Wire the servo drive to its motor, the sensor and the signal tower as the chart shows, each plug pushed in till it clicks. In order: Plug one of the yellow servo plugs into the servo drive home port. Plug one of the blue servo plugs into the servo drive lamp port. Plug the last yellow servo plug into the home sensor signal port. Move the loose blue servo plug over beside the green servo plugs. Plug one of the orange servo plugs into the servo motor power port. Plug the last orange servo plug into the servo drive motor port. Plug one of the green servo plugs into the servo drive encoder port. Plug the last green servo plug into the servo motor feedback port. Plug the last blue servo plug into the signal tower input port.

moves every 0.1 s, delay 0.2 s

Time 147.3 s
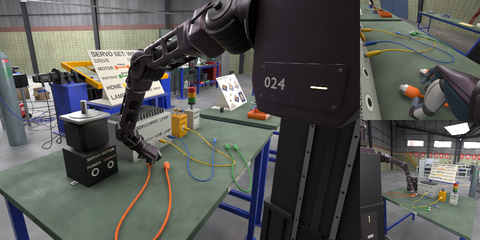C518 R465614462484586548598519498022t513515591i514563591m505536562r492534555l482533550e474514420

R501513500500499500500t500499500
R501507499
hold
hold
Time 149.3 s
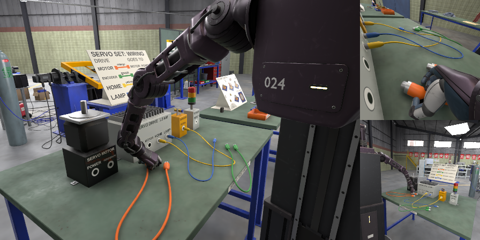C518 R464621465483586548598519500022t514515591i514563591m505537562r492534555l482533550e476526415

Ri501495500
Ri501495500
Ri500495500
Ri500495500
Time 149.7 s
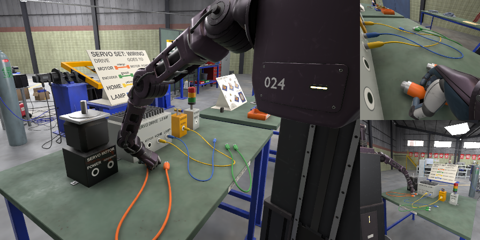C518 R464621465483586548598519500019t514515591i515557592m505537562r492534555l482533550e476526415

Ri500495500
Ri501495500
Rt500501500i500499500
Rt500507498i501494497m500500499r500500499
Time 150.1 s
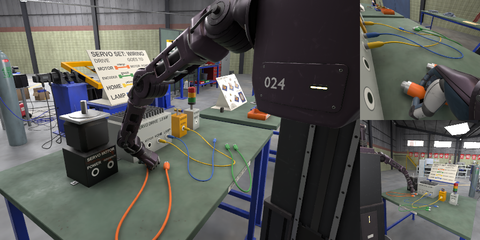C518 R464621465483586548598519500016t514516591i515551592m505536562r492534555l482533550e476526415

Rt501513497i502489494m500500497r500500497l500500498
Rt501517494i503486491l501500498
Ri503485491m500500497
R501496499m500500497r500500498l501501498
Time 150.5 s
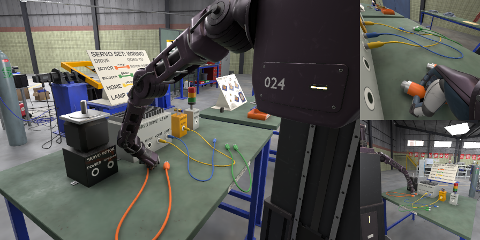C518 R464621465483586548598519500012t514519591i515552592m505536560r492534553l482533548e476526415

R501489499t501514494r500500498l500500498
R501481499m500500497r500500498
R500474499r500500498l500500498
R501473499
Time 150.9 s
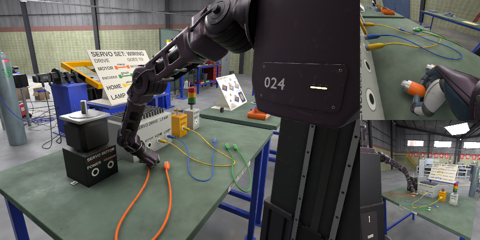C518 R464618465483586548598519500011t514521592i516553593m505537557r492534551l482533546e475521417

R501476498m500500498r500500498l500501498
R501483499
hold
Rm500501499r500501499l500501499
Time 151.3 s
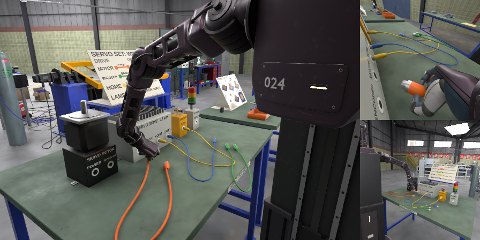C518 R464609465483586548598519500011t514521592i516553593m506537554r492534549l482534544e475511421

hold
R501499498
hold
Rm500500499r499501499
hold
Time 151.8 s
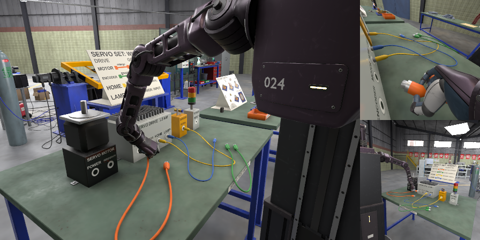C518 R464609465483586548598519500012t514521592i516553593m505538553r492535548l482535543e475510422

hold
R496494493499495502500t502515493i503482489r500501500
R491490486498490504500
R485486478497484506500
R482487473496481508500
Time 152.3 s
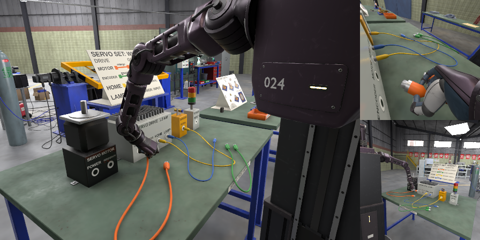C518 R463608464480586547598521504012t514521592i515553593m506538552r491536547l482535543e475509422

R479488468495479508500
R479492465495478508500
R479496463496477507500
R478500461496477507500
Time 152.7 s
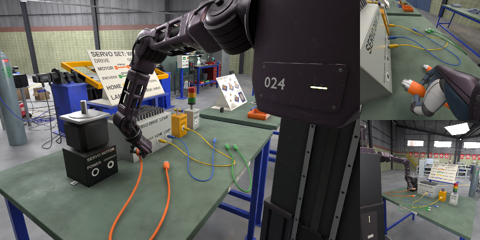C518 R455603453461585535591531527012t515521592i515552593m506537552r492536547l482535543e477500426

R478503459496477507500
R477506457496477507500
R477508456496477506500
R478508457496478506500
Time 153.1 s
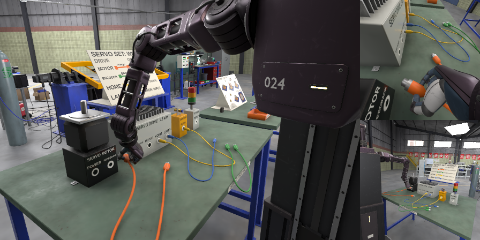C518 R446603438445582516576541551012t515521592i515552593m506537552r492536547l482535543e477498426

R481507463496480505500
R485505471496484504500e492507492
R492503483498491502500t500515493
R496500492
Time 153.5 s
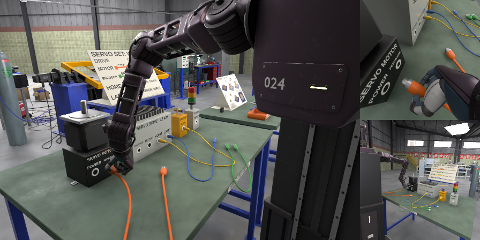C518 R437606422438578496556548567012t515521592i515552593m506537552r492536547l482535543e475502424

hold
hold
hold
hold
R497503502498497498500
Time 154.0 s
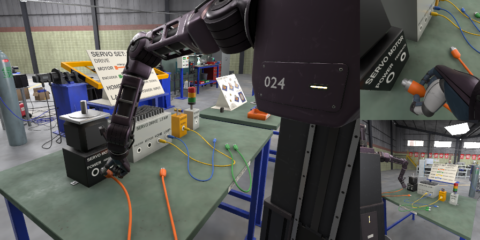C518 R435607419437577491552550570012t515521592i515553593m506537552r492536547l482535543e473503422

R493507506497495496500
R488510510496493494500
R486510512496492494500
R487507509
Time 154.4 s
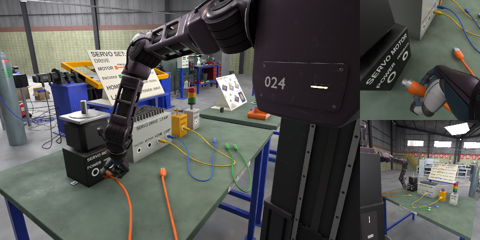C518 R433609421440579487551550570012t515521592i515553593m506537552r492536547l482535543e473503422

R491503506499497499500
R496500503
hold
hold
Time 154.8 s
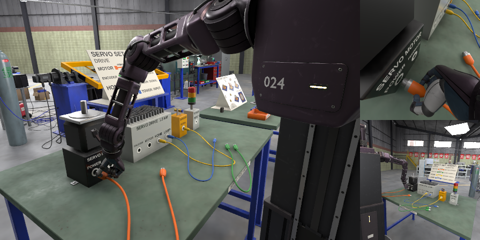C518 R429612424445581480548550572012t515521592i515553593m506537552r492536547l482535543e471505420

Rt499515493
hold
hold
hold
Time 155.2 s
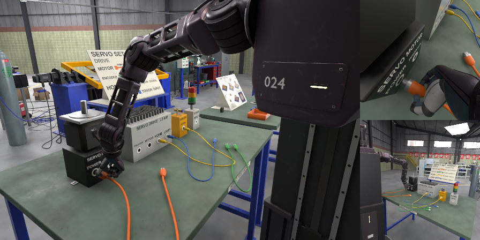C518 R429612424445581480548550572011t514521592i515553593m506537552r492536547l482535543e471505420

hold
R499499499500500499500
R498499500500501498500
R496499501
R495499502
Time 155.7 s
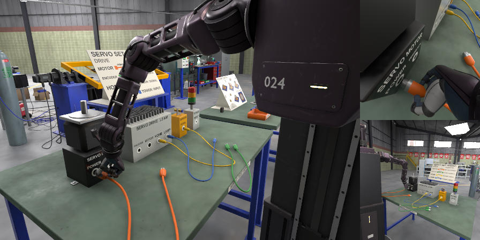C518 R428612424445581480548550572011t513521592i515553593m506537552r492536547l482535543e471506420

R496499502
R497498502
hold
R499499500
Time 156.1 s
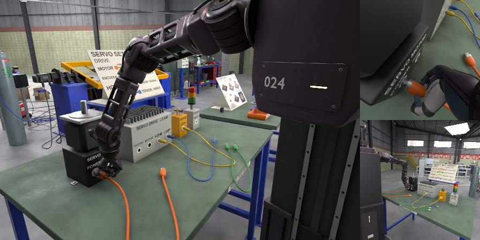C518 R427612426446582481550549571011t513521592i515553593m506537552r492536547l482535543e471506419

hold
hold
hold
hold
R498498500500501500500t502519489i505477484
